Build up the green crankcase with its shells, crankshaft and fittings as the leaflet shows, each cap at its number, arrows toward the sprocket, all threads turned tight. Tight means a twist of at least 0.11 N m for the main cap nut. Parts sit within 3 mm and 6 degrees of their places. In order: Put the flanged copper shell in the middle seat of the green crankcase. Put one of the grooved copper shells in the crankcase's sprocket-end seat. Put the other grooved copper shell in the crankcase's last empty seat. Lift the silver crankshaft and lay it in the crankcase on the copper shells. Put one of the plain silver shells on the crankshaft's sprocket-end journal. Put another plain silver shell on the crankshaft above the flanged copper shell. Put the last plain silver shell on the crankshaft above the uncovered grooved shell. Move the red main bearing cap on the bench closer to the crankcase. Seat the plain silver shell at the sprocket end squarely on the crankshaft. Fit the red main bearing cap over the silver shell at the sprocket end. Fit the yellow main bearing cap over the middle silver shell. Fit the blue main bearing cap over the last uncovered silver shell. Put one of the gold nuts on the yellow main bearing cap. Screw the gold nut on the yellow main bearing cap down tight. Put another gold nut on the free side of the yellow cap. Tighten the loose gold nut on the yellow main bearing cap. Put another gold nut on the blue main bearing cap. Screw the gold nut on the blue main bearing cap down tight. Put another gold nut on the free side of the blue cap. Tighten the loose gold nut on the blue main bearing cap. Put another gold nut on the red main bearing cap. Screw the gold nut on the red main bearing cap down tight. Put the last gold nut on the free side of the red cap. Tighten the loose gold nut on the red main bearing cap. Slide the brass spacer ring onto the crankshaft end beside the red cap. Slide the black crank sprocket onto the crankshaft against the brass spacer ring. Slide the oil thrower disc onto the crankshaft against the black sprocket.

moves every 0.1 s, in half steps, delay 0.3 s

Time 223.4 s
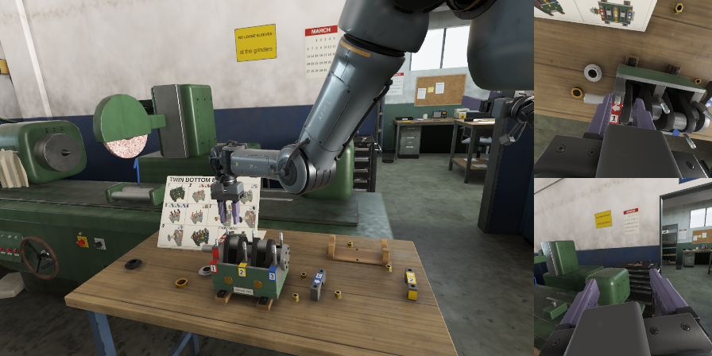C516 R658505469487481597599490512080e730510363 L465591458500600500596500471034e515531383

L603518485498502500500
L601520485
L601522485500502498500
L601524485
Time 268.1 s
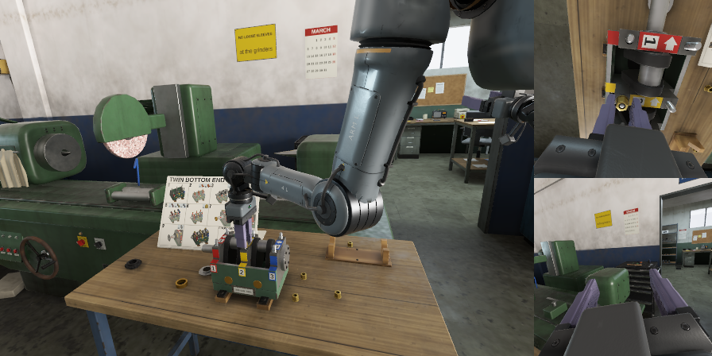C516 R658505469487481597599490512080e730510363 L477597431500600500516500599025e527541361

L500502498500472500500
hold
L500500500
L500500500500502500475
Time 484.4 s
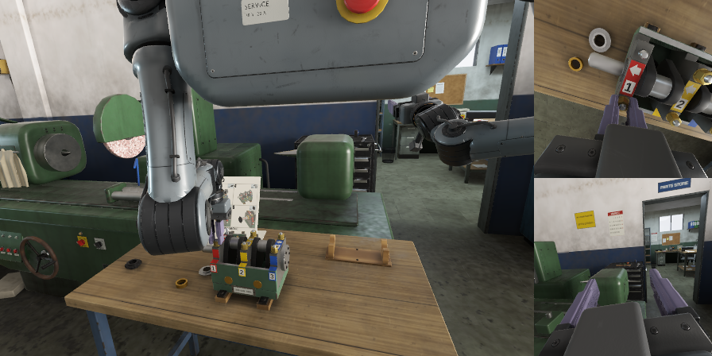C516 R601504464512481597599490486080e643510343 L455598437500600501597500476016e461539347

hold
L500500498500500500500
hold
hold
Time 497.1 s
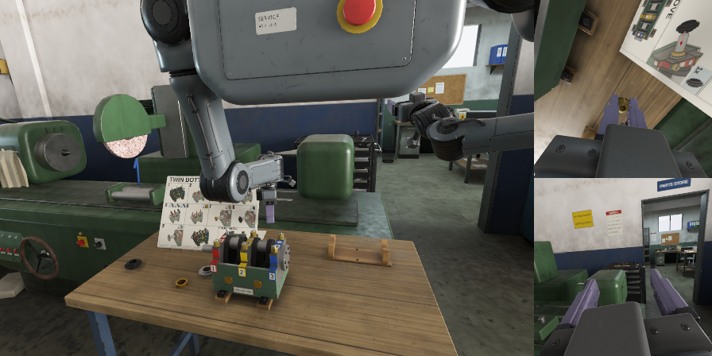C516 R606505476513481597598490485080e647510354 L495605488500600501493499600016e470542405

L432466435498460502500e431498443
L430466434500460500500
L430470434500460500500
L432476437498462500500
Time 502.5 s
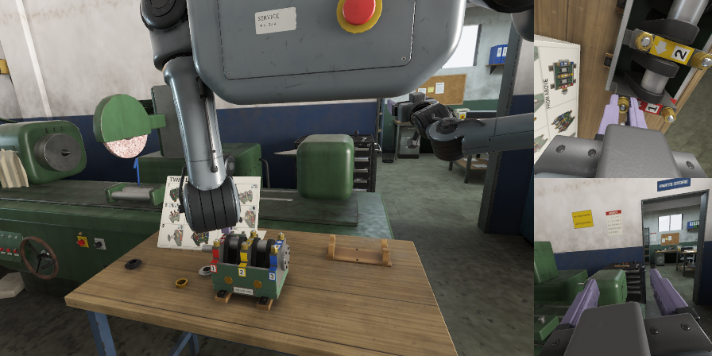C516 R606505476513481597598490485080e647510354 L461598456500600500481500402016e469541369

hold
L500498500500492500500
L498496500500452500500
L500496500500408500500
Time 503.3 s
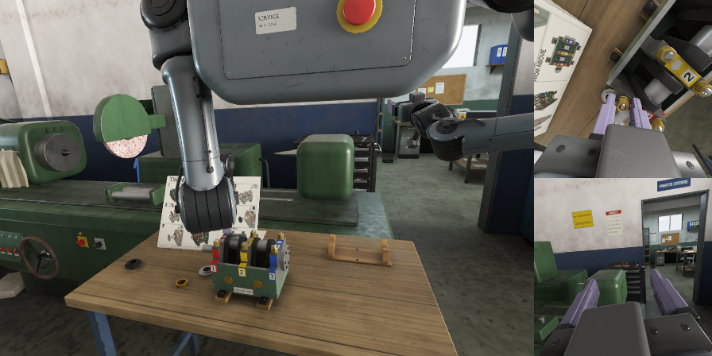C516 R606505476513481597598490485080e647510354 L461597456500600500528500404025e468541367

L500500500502388500500
L500500500500386500500
L500500500500386500500
L500500500500388500500
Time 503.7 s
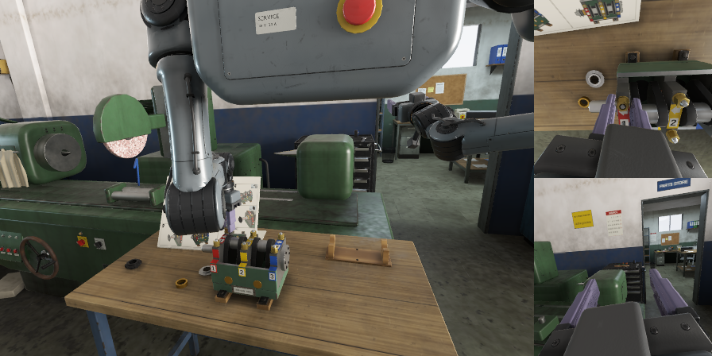C516 R606505476513481597598490485080e647510354 L461597456500600500595500470025e462541365

L500500500500388500500
L500500500502388500500
L500500500502386500500
L500500500500388500500
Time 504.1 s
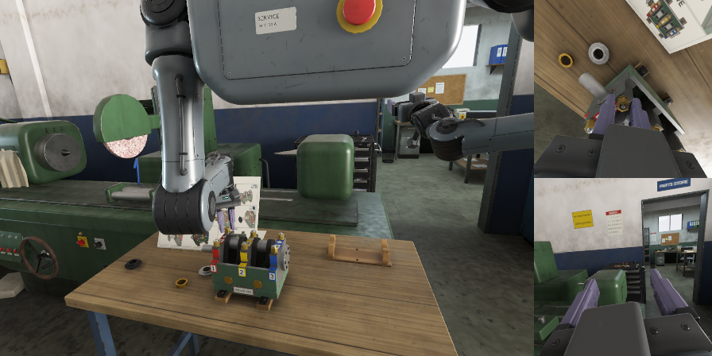C516 R606505476513481597598490485080e647510354 L461597456500600500589500545025e458541365

L502500502500388500500
L500500502500386500500
L500500500500388500500
L500500500500388500500
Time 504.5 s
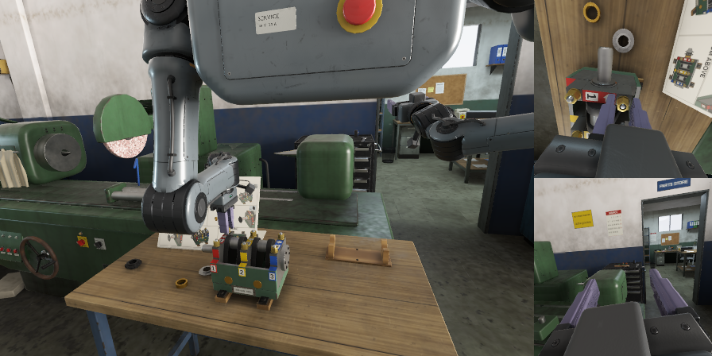C516 R606505476513481597598490485080e647510354 L461597456500600500523500597025e454541367

L500500500500388500500
L500500500500388500500
L500500500500388502500
L500500500500386502500
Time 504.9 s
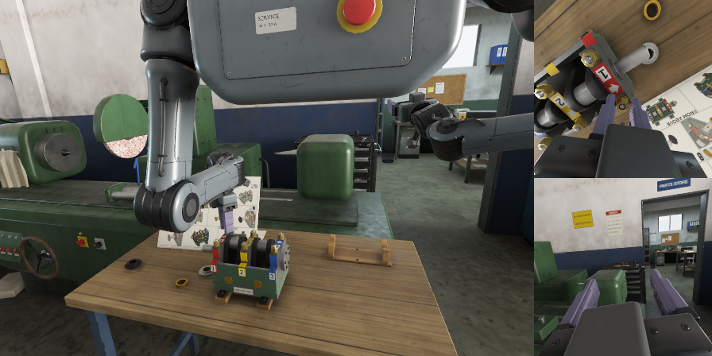C516 R606505476513481597598490485080e647510354 L461597456501600500432500573025e447541372

L498502500500386500500e490500513
L500504500500394500500e502502502
L502504498500436500500
hold
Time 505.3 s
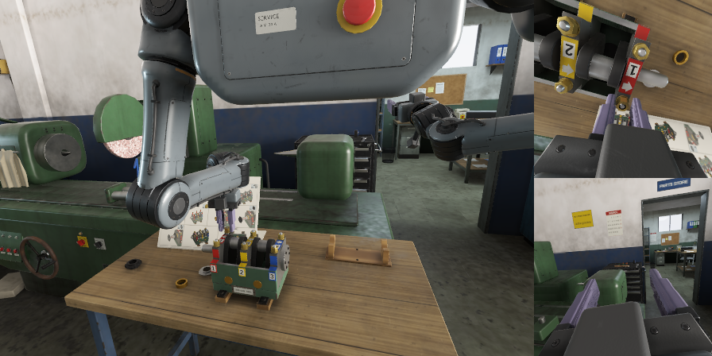C516 R606505476513481597598490485080e647510354 L461597456500600500400500506025e442541377

L500500500500498500500
hold
L498500500500500500475
hold
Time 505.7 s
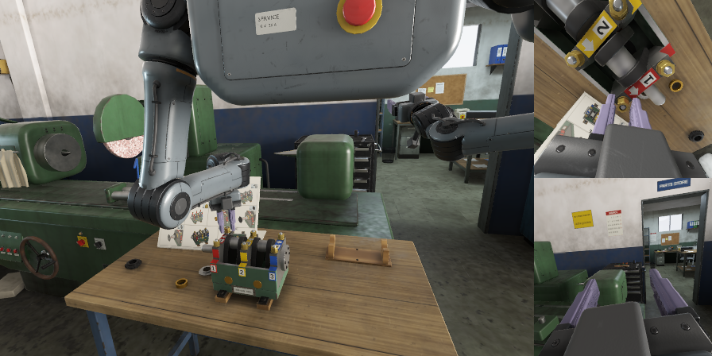C516 R606505476513481597598490485080e647510354 L461598456500600500406500467025e443541377

L500500500
hold
hold
hold
L500500500500508500500
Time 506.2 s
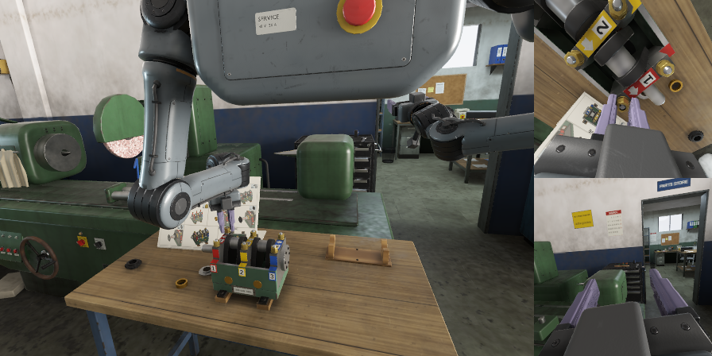C516 R606505476513481597598490485080e647510354 L461598456500600500406500467017e443541377

L500500500500548500500
L500500500500592500500
L500500500500610500500
L500500500498612500500
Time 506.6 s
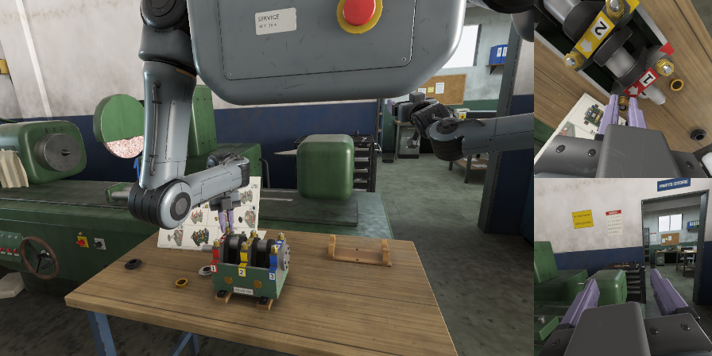C516 R606505476513481597598490485080e647510354 L461598456500600500403500474016e443541377

L500500500498612500500
L500500500500612500500
L500500500500612500500
L500500500498614500500
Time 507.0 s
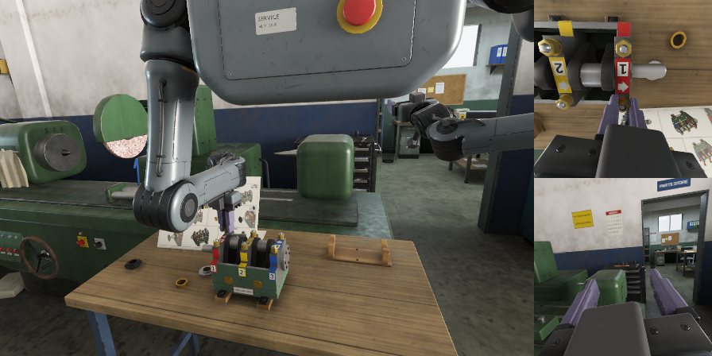C516 R606505476513481597598490485080e647510354 L461598456500600500416500554016e448541372

L500500500498614500500
L500500500500612500500
L500500500498612500500
L500500500498612500500
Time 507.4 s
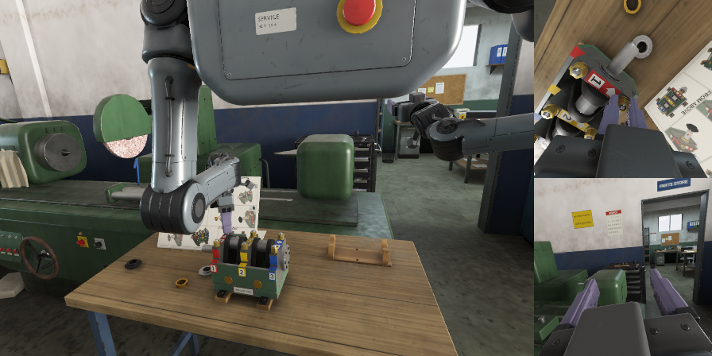C516 R606505476513481597598490485080e647510354 L461598456500600500498500600016e454541367

L500500500500612500500
L500500500498612500500
L500500500498612500500
L500500500500612500500
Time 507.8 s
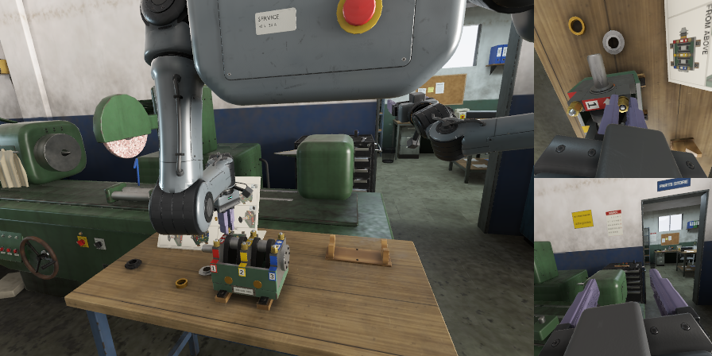C516 R606505476513481597598490485080e647510354 L461598456500600500567500574016e457541365

L500500500498614500500
L500500500498612500500
L500500500500612500500
L500500500500612500500
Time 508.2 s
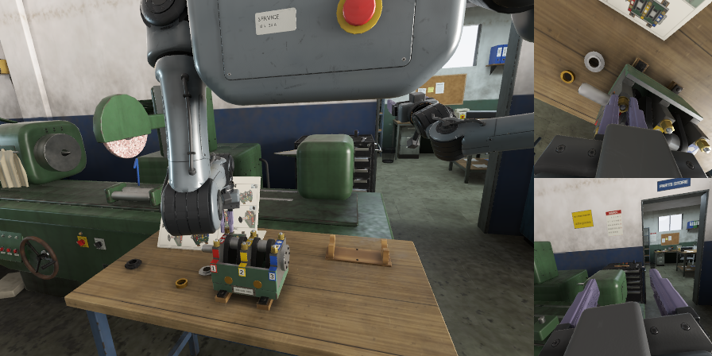C516 R606505476513481597598490485080e647510354 L461598456500600500599500485016e463541365

L500500500498612500500
L500500500498604500500
L500500500500564500500
L500500500500522500500
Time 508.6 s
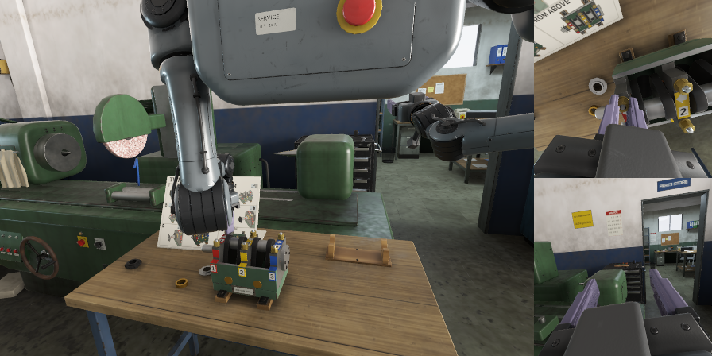C516 R606505476513481597598490485080e647510354 L461598456500600500562500421016e466541366

hold
hold
L500500500500500500510
L500500500500500500509
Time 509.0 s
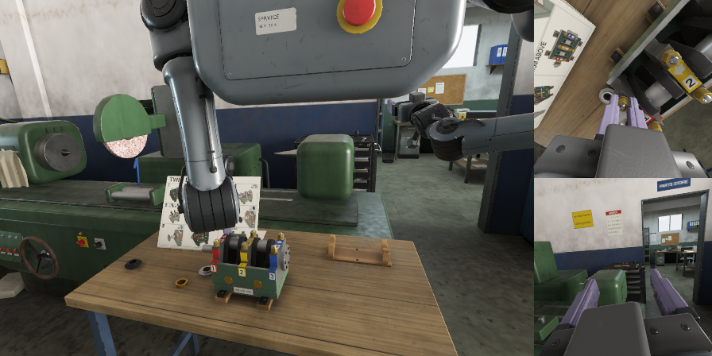C516 R606505476513481597598490485080e647510354 L461598456500600500526500403016e469541368

L500498500
hold
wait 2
L500500500500492500500
L500498500500452500500
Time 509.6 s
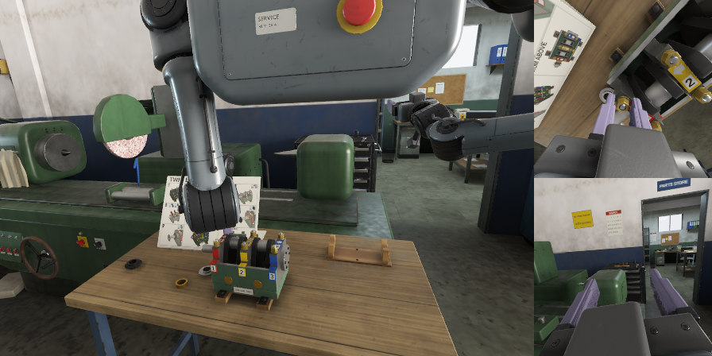C516 R606505476513481597598490485080e647510354 L461598456500600500526500403025e469541368

L500494500500412500500
L500496500500394500500
L500498500500392500500
L500500500500392500500
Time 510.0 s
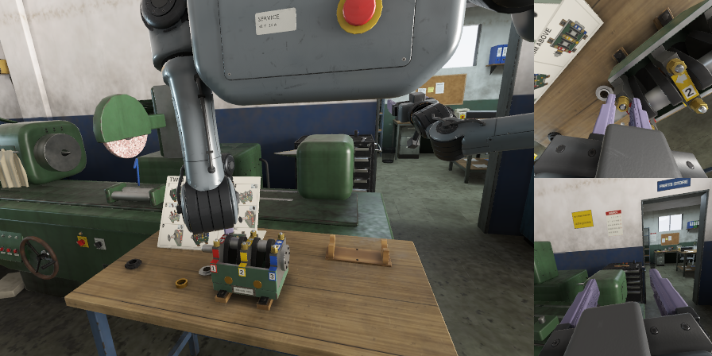C516 R606505476513481597598490485080e647510354 L461598456500600500550500413025e469541368

L500500500500392502500
L500500500500392502500
L500500500502392500500
L500500500502392500500
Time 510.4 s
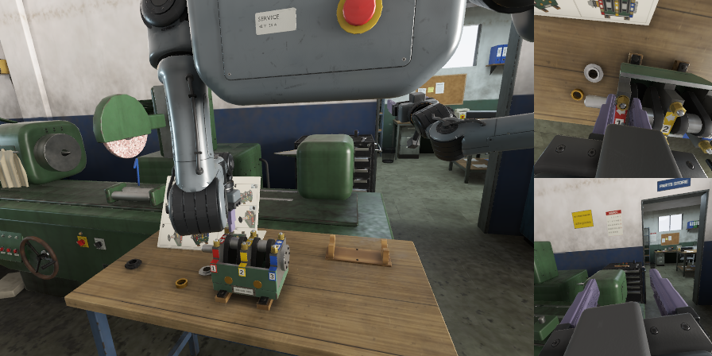C516 R606505476513481597598490485080e647510354 L461597456500600500599500489025e463541365

L500500500500392500500
L500500500500392500500e486500502
L500500500502392500500
L500500500502390500500
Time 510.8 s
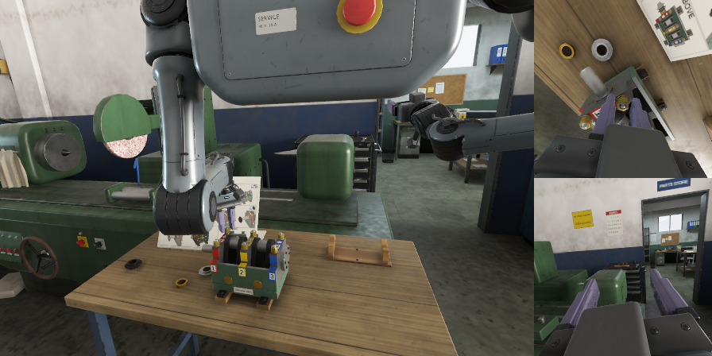C516 R606505476513481597598490485080e647510354 L461597456500600500575500566025e458541365

L500500500500392500500
L500500500500392500500
L500500500500392500500
L500500500500392500500
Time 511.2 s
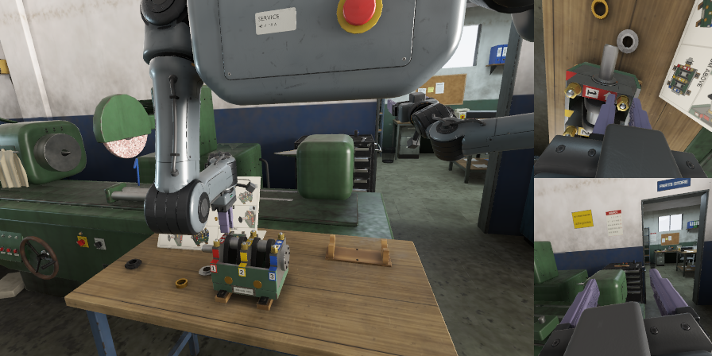C516 R606505476513481597598490485080e647510354 L461597456500600500501500600025e454541367

L500500502500392502500
L500502500500392502500
L500504500502400500500
L502502500500438500500
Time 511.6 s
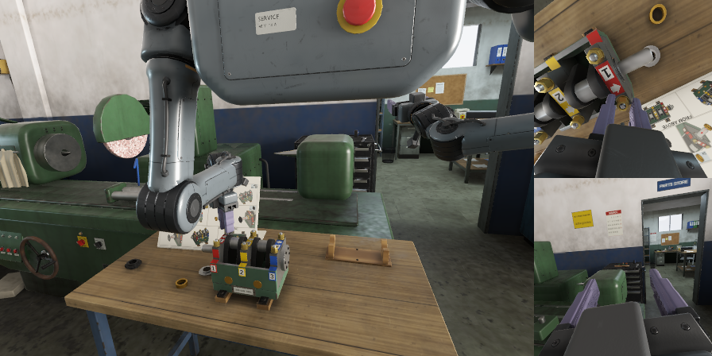C516 R606505476513481597598490485080e647510354 L461597456501600500434501575025e450541369

L500502500
hold
L500500498500500500500
hold
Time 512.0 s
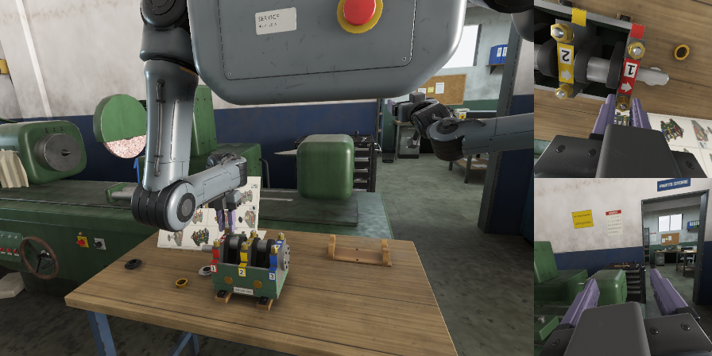C516 R606505476513481597598490485080e647510354 L461598456500600500403500525025e446541374

hold
L500500500500502500475
hold
L500500500500500500500
hold
